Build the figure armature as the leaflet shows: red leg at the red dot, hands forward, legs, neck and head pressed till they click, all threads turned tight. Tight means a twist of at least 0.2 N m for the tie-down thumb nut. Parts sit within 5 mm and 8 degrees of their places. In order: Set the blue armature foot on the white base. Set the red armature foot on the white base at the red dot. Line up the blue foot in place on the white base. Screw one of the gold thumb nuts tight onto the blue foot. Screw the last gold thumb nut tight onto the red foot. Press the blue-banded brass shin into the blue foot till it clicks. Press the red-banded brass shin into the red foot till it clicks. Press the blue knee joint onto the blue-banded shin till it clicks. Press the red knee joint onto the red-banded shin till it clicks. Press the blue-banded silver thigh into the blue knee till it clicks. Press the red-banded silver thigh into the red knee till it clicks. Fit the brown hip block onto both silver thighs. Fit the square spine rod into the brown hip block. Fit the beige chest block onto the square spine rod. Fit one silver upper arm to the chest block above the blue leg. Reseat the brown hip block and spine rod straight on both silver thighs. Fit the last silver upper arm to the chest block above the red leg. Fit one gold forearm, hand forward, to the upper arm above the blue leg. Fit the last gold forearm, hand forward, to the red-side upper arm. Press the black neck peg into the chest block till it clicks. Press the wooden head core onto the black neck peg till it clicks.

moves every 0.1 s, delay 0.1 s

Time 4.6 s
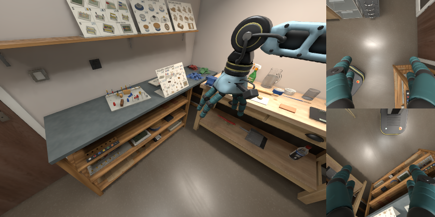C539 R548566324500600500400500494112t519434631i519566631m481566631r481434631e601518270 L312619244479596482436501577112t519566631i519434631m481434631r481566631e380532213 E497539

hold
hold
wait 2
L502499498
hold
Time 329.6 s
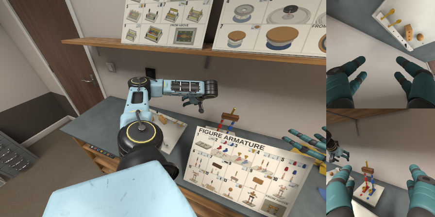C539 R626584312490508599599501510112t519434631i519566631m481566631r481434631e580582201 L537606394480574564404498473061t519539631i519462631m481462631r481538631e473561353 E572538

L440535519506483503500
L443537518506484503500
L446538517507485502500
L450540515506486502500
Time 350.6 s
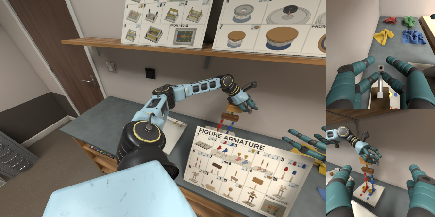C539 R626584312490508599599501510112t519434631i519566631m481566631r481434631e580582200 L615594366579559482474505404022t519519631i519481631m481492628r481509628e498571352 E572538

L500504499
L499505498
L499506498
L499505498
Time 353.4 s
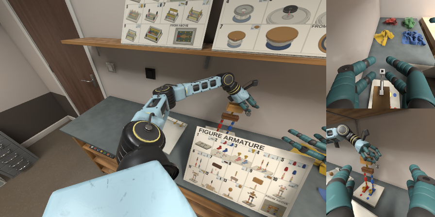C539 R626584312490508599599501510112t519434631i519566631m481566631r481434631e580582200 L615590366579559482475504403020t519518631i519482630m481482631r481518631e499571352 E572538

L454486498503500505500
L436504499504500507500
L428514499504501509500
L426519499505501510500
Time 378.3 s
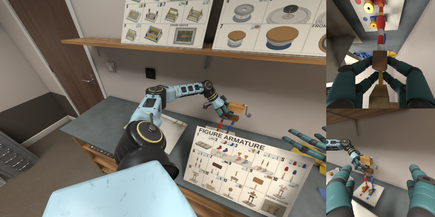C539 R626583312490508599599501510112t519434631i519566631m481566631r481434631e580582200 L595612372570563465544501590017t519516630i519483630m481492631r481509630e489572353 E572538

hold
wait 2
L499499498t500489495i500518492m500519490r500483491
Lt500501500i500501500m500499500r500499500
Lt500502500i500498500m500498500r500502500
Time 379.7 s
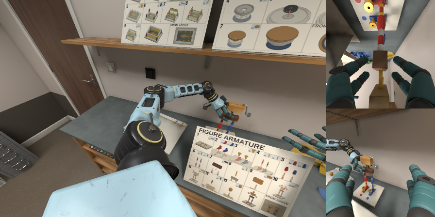C539 R626583312490508599599501510112t519434631i519566631m481566631r481434631e580582200 L595612372571563468540501592048t519532631i519468631m481468631r481532631e487571353 E572538

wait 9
L498500499
L497503500499499498500
L494507501498499495500
L491511501497499492500
L489515502496499490500
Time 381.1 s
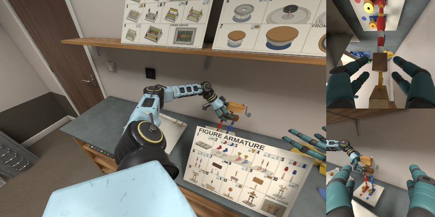C539 R626583312490508599599501510112t519434631i519566631m481566631r481434631e580582200 L594613372573561468539501592048t519532631i519468631m481468631r481532631e486571354 E572538

L487518503495499488500
L488520503495498486500
L490522502494498484500
L492523501494498484500
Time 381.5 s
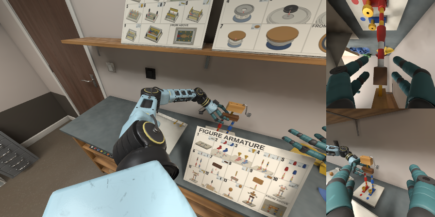C539 R626583312490508599599501510112t519434631i519566631m481566631r481434631e580582200 L591619373581549466538501592048t519532631i519468631m481468631r481532631e482574353 E572538

L494524501494498484500
L497522500495498485500
L499521499495498486500
L500517498496498488500
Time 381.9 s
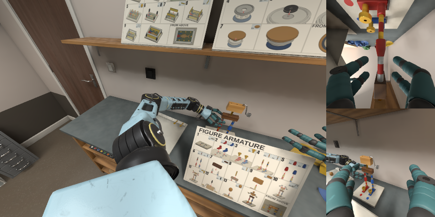C539 R627583312490508599599501510112t519434631i519566631m481566631r481434631e580582200 L589627374589530465537500593048t519532631i519468631m481468631r481532631e483581351 E572538

L500514497496498490500
L500509498
L500505498499499497500
hold
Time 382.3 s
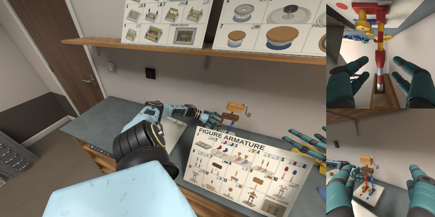C539 R626583312490508599599501510112t519434631i519566631m481566631r481434631e580582200 L590632374592518466535500594048t519532631i519468631m481468631r481532631e485589348 E572538

hold
L499498498
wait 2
L498498498
hold
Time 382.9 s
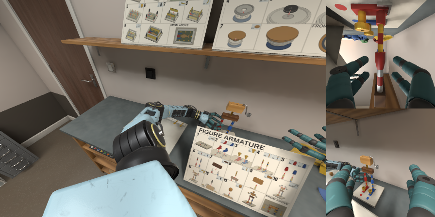C539 R626583312490508599599501510112t519434631i519566631m481566631r481434631e580582200 L590633374593517466535500594048t519532631i519468631m481468631r481532631e486590348 E572538

L498497498
L498498498
hold
hold
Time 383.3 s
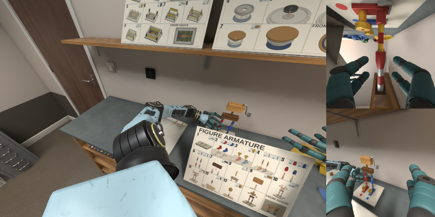C539 R626583312490508599599501510112t519434631i519566631m481566631r481434631e580582200 L589632374593517466535500594048t519532631i519468631m481468631r481532631e485589348 E572538

hold
Lm500507501r500492501
Lm500514498r500486498
Lr500486497
Lm500514497r500486497
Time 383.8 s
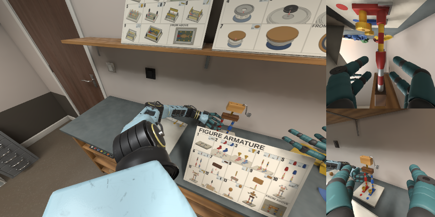C539 R626583312490508599599501510112t519434631i519566631m481566631r481434631e580582200 L589632374593517466535500594048t519532631i519468631m481475631r481524631e485589348 E572538

Lm500513496r500487496
Lm500513495r500487495
Lm500513495r500487495
Lm500512494r500488494
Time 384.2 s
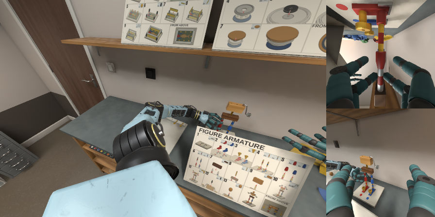C539 R626583312490508599599501510112t519434631i519566631m481566631r481434631e580582200 L589632374592517466535500594048t519532631i519468631m481487627r481513628e485589348 E572538

Lm500512494r500488494
Lr500488494
hold
hold
L498497499
hold
L499496498
L499495498
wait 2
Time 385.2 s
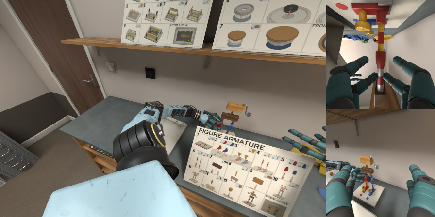C539 R626583312490508599599501510112t519434631i519566631m481566631r481434631e580582200 L589632374592517466535500594048t519532631i519468631m481488627r481512627e485589348 E572538

L498496498500500499500
hold
hold
hold
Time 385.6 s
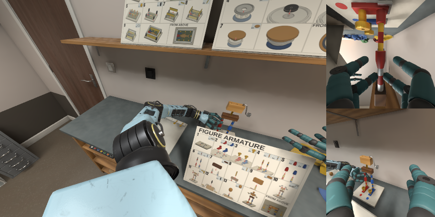C539 R626583312490508599599501510112t519434631i519566631m481566631r481434631e580582200 L589632374593517466535500594048t519532631i519468631m481488627r481512627e484589348 E572538

L498498498
L498500498
hold
hold
hold
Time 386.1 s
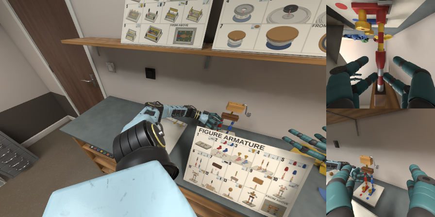C539 R626583312490508599599501510112t519434631i519566631m481566631r481434631e580582200 L589632374593516466535500594048t519532631i519468631m481488627r481512627e485589348 E572538

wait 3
L498499498
hold
hold
Lm500506497r500494497
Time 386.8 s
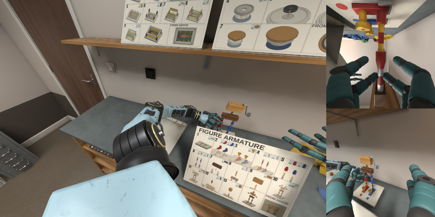C539 R626583312490508599599501510112t519434631i519566631m481566631r481434631e580582200 L589632374593516466535500594048t519532631i519468631m481488627r481512627e485589348 E572538

Lm500499500r500499500
Lt500502500i500498500m500498500r500502500
Lt500505500i500495500m500496500r500504500
Lm500487502r500514502
Lt500501500i500499500m500482503r500519503
Lm500484503
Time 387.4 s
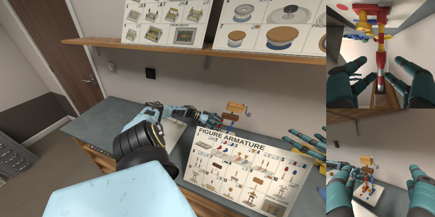C539 R626583312490508599599501510112t519434631i519566631m481566631r481434631e580582200 L589632374593516466535500594056t519537631i519464631m481481628r481520628e485589348 E572538

Li500501500m500489502
Lm500494501r500505501
hold
Lm500498501r500502500
hold
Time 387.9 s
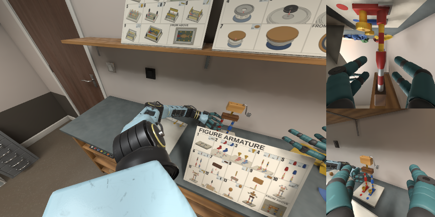C539 R626583312490508599599501510112t519434631i519566631m481566631r481434631e580582200 L589632374593516466535500594054t519535631i519465631m481466631r481534631e485589348 E572538

L500499498r500501500
L503499497
L507499495
L513499493
L517498491
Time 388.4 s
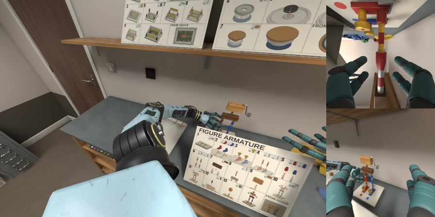C539 R626583312490508599599501510112t519434631i519566631m481566631r481434631e580582200 L591633373593516466535500594054t519535631i519465631m481466631r481534631e486590348 E572538

L521498490
L522498490
L521499490
L518499492
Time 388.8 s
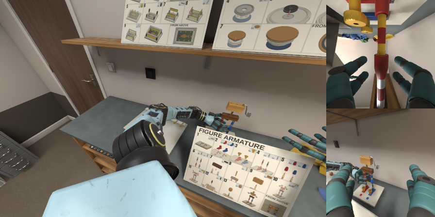C539 R626583312490508599599501510112t519434631i519566631m481566631r481434631e580582200 L598632370592516466535500594054t519535631i519465631m481466631r481534631e490591347 E572538

L513498494
L508499495
hold
hold
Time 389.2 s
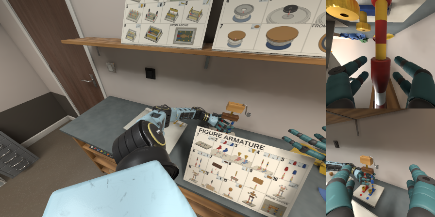C539 R626583312490508599599501510112t519434631i519566631m481566631r481434631e580582200 L603632369593516466535500594054t519535631i519465631m481466631r481534631e495593346 E572538

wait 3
L500498498
L501498498
hold
hold
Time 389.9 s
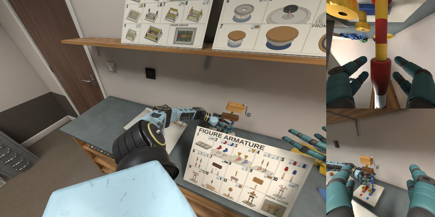C539 R626583312490508599599501510112t519434631i519566631m481566631r481434631e580582200 L603632369593516466535500594054t519535631i519465631m481466631r481534631e495593346 E572538

L500499498
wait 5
L499498499
hold
hold
hold
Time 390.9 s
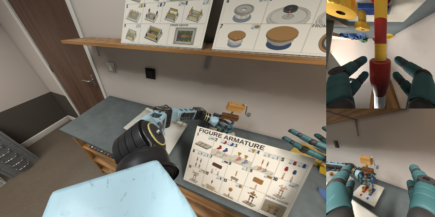C539 R626583312490508599599501510112t519434631i519566631m481566631r481434631e580582200 L604632369593516466535500594054t519535631i519465631m481466631r481534631e496593345 E572538

Lm500510500r500491501
Lm500513499r500488499
Lm500514498r500486498
Lm500514497r500486497
Lm500513496r500487496
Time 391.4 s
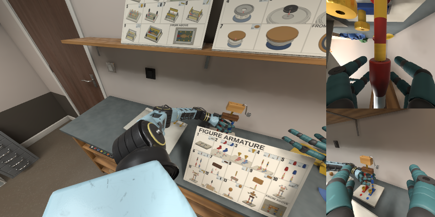C539 R626583312490508599599501510112t519434631i519566631m481566631r481434631e580582200 L604632369593516466535500594054t519535631i519465631m481478630r481523630e496593345 E572538

Lm500513496r500487496
Lm500513495r500487495
Lm500512494r500488495
Lm500512494r500488494
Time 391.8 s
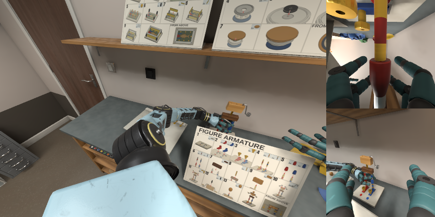C539 R626583312490508599599501510112t519434631i519566631m481566631r481434631e580582200 L604632369593516466535500594054t519535631i519465631m481488628r481512627e496593345 E572538

hold
hold
L499498498
L499497498
hold
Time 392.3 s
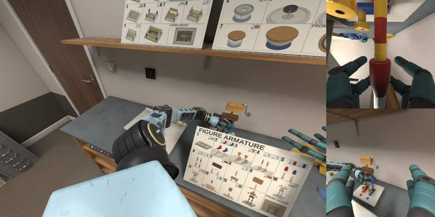C539 R626583312490508599599501510112t519434631i519566631m481566631r481434631e580582200 L604632369593516466535500594054t519535631i519465631m481488627r481512627e496593345 E572538

L499496498
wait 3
L498498498m500506497r500494497
L498499498m500501500r500501500
Lt500502500i500498500m500498500r500502500
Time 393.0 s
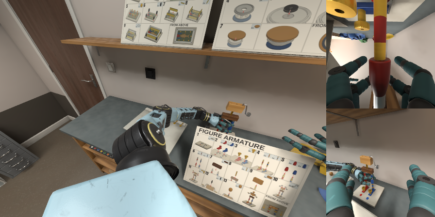C539 R626583312490508599599501510112t519434631i519566631m481566631r481434631e580582200 L604632369593516466535500594054t519535631i519465631m481487627r481512627e495592345 E572538

Lt500505500i500495500m500496500r500504500
Lt500506500i500494500m500485502r500514502
Lt500501500i500498500m500479503r500521503
Lt500498500i500501500m500481503r500519503
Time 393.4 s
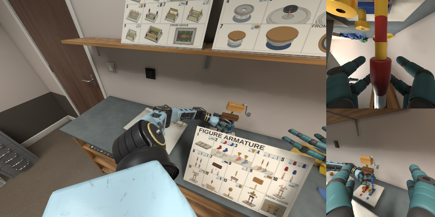C539 R626583312490508599599501510112t519434631i519566631m481566631r481434631e580582200 L604632369593516466535500594062t519540631i519461631m481480628r481520628e496593346 E572538

Lr500513502
L497499499m500494501
L494498500m500497500r500503501
L491497501m500498500
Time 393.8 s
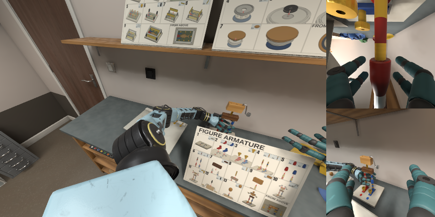C539 R626583312490508599599501510112t519434631i519566631m481566631r481434631e580582200 L603632369593516466535500594059t519537631i519462631m481465631r481535631e495593345 E572538

L486496503r500501500
L474495507r500501500
L461492513
L447490518
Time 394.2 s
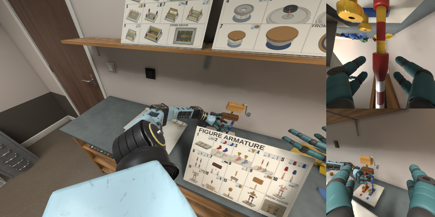C539 R626583312490508599599501510112t519434631i519566631m481566631r481434631e580582200 L598631371593516466534500594058t519537631i519463631m481464631r481537631e491591347 E572538

L439488523500498501500
L443490526502489508500
L454493528504479517500
L464496525504472524500
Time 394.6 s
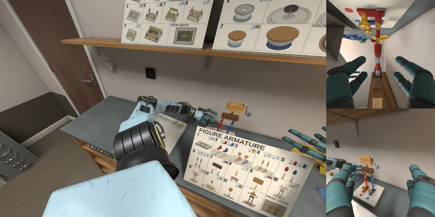C539 R626583312490508599599501510112t519434631i519566631m481566631r481434631e580582200 L579628380594522474527501596058t519537631i519463631m481463631r481537631e477583350 E572538

L468499522503469528500e481425504
L467500518500467529500e491431499
L463500517497465529500
L458499514494464527500
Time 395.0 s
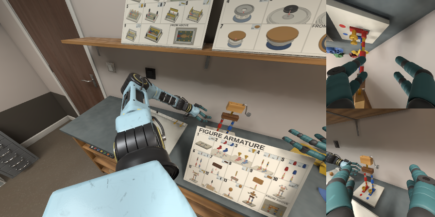C539 R627583312490508599599501510112t519434631i519566631m481566631r481434631e580582200 L568629389586551508489501599058t519537631i519463631m481463631r481537631e468558352 E572538

L456497510493464525500
L454496504491463522500
L454496499490461519500
L453496495489460515500
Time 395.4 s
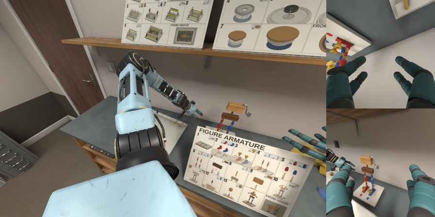C539 R627583312490508599599501510112t519434631i519566631m481566631r481434631e581582200 L552629393558574534448501585058t519537631i519463631m481463631r481537631e470537349 E572538

L453496492489458512500
L452497489491457508500
L452499487493456504500
L452500485497456501500
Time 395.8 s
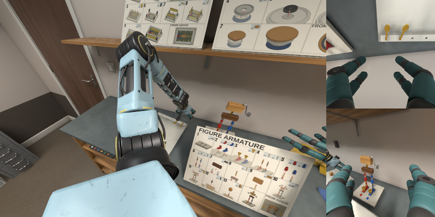C538 R626583312490508599599501510112t519434631i519566631m481566631r481434631e580582201 L535628391527585546413501550058t519537631i519463631m481463631r481537631e476524343 E572538

L451502485501455500500e492500499
L451503484506456500500e495504502
L451504483510456501500e498508505
L450505482514458502500
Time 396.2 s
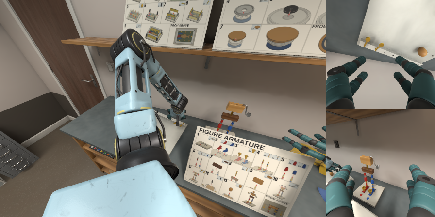C539 R627583312490508599599501510112t519434631i519566631m481566631r481434631e581582201 L518629387500584555400500500058t519537631i519463631m481463631r481537631e473522341 E572538

L449505480517458504500
L446505477519459507500
L445505474519460509500
L446505470519462512500
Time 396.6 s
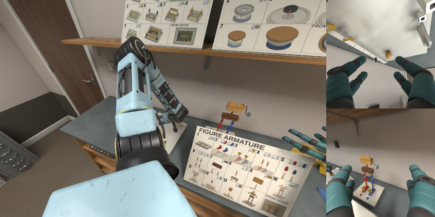C538 R627583312490508599599501510112t519434631i519566631m481566631r481434631e580582201 L498630380466571561412499452058t519537631i519463631m481463631r481537631e473527344 E572538

L448505467518464514500
L455506468515469514500
L464508472511474513500
L478512481507483508500
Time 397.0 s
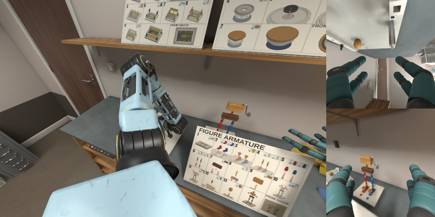C539 R627583312490508599599501510112t519434631i519566631m481566631r481434631e580582201 L480632369433552553438500422058t519537631i519463631m481463631r481537631e474539350 E572538

L489516489
L496513496502497501500
hold
L500502499
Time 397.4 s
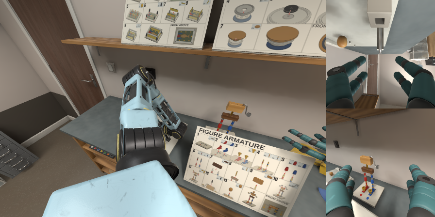C539 R627583312490508599599501510112t519434631i519566631m481566631r481434631e581582201 L476636366425546547447500415058t519537631i519463631m481463631r481537631e472550352 E572538

hold
hold
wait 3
L500500499
hold
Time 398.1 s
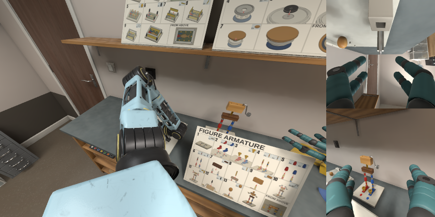C539 R627583312490508599599501510112t519434631i519566631m481566631r481434631e580582201 L477636366425546547447500415058t519537631i519463631m481463631r481537631e472551353 E572538

hold
hold
L499501499t500494500i500506500m500506500r500494500
L499503499500500501500t500488500i500512500m500512500r500488500
L499505500t500488500i500512500m500512500r500488500
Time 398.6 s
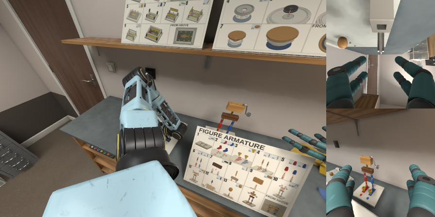C538 R627583312490508599599501510112t519434631i519566631m481566631r481434631e580582201 L477637366425546547447500415054t519535631i519465631m481465631r481535631e472552353 E572538

L499507499t500488500i500512500m500512500r500488500
L499508499t500498500i500503500m500503500r500497500
L499510498t500495499i500508498m500508498r500492498
L499511499t500499500i500502500m500501500r500499500
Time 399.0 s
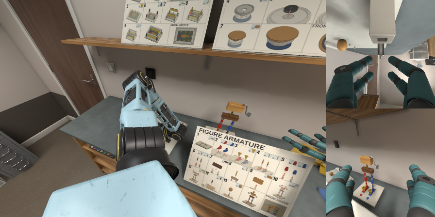C539 R627583312490508599599501510112t519434631i519566631m481566631r481434631e580582201 L477640366424545547447500415031t519523631i519476631m481476631r481524631e471555353 E572538

L499511499t500495499i500507499m500506499r500493499
L499510499t500497501i500502501m500502501r500498501
L499509499t500497499i500504499m500504499r500496499
L499508498t500499501i500500501m500500501r500500501
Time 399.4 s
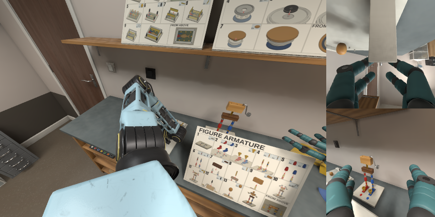C539 R627583312490508599599501510112t519434631i519566631m481566631r481434631e581582201 L477643366424545547447500415022t519519631i519481631m481481630r481519631e470560353 E572538

L499506498
hold
L500501499
L500500499
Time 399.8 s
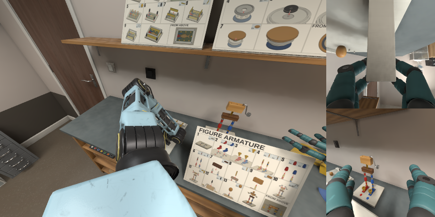C539 R627583312490508599599501510112t519434631i519566631m481566631r481434631e581582201 L476646366424545547447500415022t519519632i519481631m481481631r481519631e469563353 E572538

hold
hold
Lt500494500i500506500m500505500r500494500
L498500498
Lt500494500i500506500m500505500r500494500
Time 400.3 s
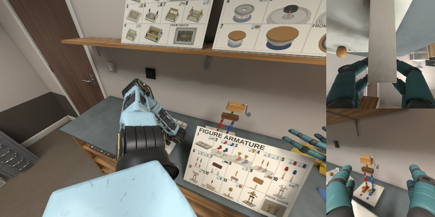C539 R627583312490508599599501510112t519434631i519566631m481566631r481434631e581582201 L477646366424545547447500415017t519516632i519483632m481482631r481517631e469564353 E572538

Lt500493500i500506500m500505500r500494500
Lt500494500i500506500m500505500r500494500
Lt500494500i500506500m500505500r500494500
Li500507500m500505500r500494500
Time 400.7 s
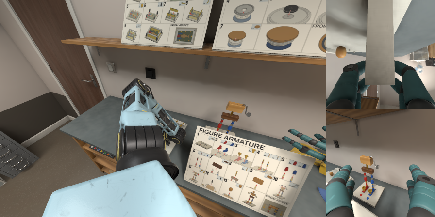C539 R627583312490508599599501510112t519434631i519566631m481566631r481434631e581582201 L476646366424545547447500415004t519509632i519489632m481488631r481510631e469564352 E572538

Lt500499499i500501499m500505500r500494500
Lm500505500
Lt500495498i500507497m500503499r500497499
Lt500491497i500513495m500508496r500492496
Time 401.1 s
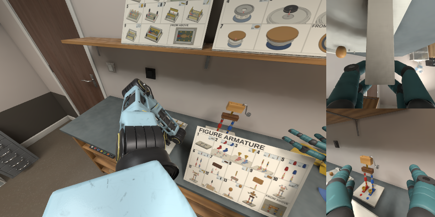C538 R627583312490508599599501510112t519434631i519566631m481566631r481434631e580582201 L476646366424545547447500415003t519509632i519489632m481492632r481506632e469564352 E572538

L500499499t500488495i500518492m500513493r500487492
Lt500488495i500519492m500514493r500486492
Lm500513493
hold
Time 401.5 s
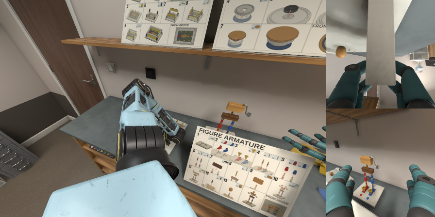C539 R627583312490508599599501510112t519434631i519566631m481566631r481434631e581582201 L476646366424545547447500415000t519507632i519491632m481493631r481504631e469564352 E572538

hold
L500496499
L499493499
L499490498
L499486498
